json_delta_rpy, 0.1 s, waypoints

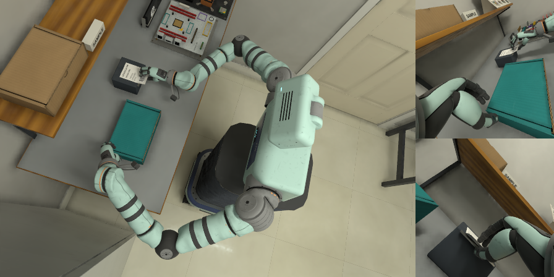R 605 -192 905, 69 1 -73, 73 1 69, 9, tips 13 27 105, 18 48 106, 4 50 106. L 571 171 965, -11 -25 -96, -79 61 -7, 30, tips 13 -18 104, 18 -60 105, 4 -61 105. Base. Camera 354 352 1961, -8 -33 -94, -94 -28 19

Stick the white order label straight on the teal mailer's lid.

{"right": {"position": {"x": -0.9, "y": -0.4, "z": 5.3}, "rotation": {"roll": 0.0, "pitch": -0.1, "yaw": 0.0}, "grip": 0.00, "thumb": {"thumb_x": 0.1, "thumb_y": 5.0, "thumb_z": 0.0}, "index": {"index_x": 0.0, "index_y": -6.0, "index_z": 0.0}, "middle": {"middle_x": -0.6, "middle_y": -6.0, "middle_z": 0.0}}, "left": {"position": {"x": 0.8, "y": -0.6, "z": -0.3}, "rotation": {"roll": 0.1, "pitch": 0.0, "yaw": 0.2}, "grip": 0.38, "thumb": {"thumb_x": 0.0, "thumb_y": 0.0, "thumb_z": -0.2}, "index": {"index_x": 0.0, "index_y": -0.5, "index_z": 0.4}, "middle": {"middle_x": 0.0, "middle_y": -0.2, "middle_z": -0.3}}, "base": {"forward": 0.0, "left": -0.1, "turn_left": 0.0}}
